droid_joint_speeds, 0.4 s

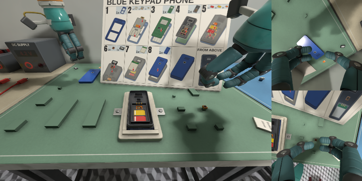R joints 85 57 -71 127 -112 80 -30, 422 -93 78, 31 12 -94, 49 -87 5, 12, tips 0 -15 129, 12 14 131, -12 14 131. L joints 64 77 -48 102 -96 88 102, 480 352 79, 9 1 -100, 46 89 5, 31, tips 0 29 129, 12 -19 131, -12 -20 131. Torso joints 469. Base. Head 17 34. Camera 192 25 187, 79 24 -56, 29 -96 0

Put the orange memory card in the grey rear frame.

[0.00, 0.00, 0.00, 0.00, 0.00, 0.00, 0.00, 0.91, 0.000, 0.000, 0.000, 0.000, 0.000, 0.000, 0.000, 0.000, 0.000, 0.27, -0.47, -0.04, -0.95, -0.19, 0.10, 1.08, 0.85, 0.000, -0.018, 0.000, 0.000, 0.000, 0.000, 0.000, 0.005, 0.001, 0.000, 0.000, 0.000, 0.000, 0.00, 0.00]
